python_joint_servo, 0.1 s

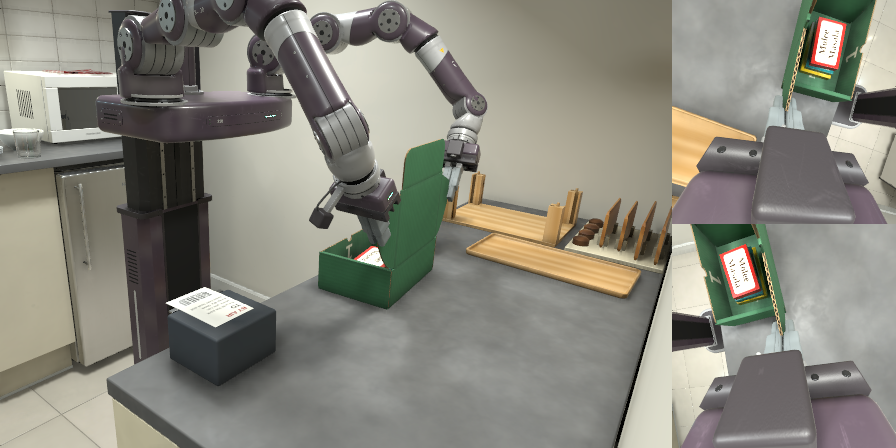R joints 11 72 -5 72 -136 -55 52, 575 -164 165, 4 57 -82, 100 -7 0, 6. L joints 14 71 -4 73 -137 -55 52, 569 186 165, 5 -57 -82, -100 -10 1, 6. Torso joints 877. Base. Camera 921 -887 443, -49 82 -31, 85 53 5
right.servo_j([0.200, 1.253, -0.087, 1.256, -2.380, -0.964, 0.909])
right.gripper.move(0.006)
left.servo_j([0.245, 1.240, -0.075, 1.271, -2.384, -0.967, 0.899])
left.gripper.move(0.006)
torso.move(0.877)
base.move(0.000, 0.000, 0.000)

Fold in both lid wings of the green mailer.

right.servo_j([0.191, 1.106, 0.006, 1.492, -2.141, -0.738, 0.858])
right.gripper.move(0.000)
left.servo_j([0.239, 1.097, 0.016, 1.499, -2.152, -0.751, 0.851])
left.gripper.move(0.000)
torso.move(0.876)
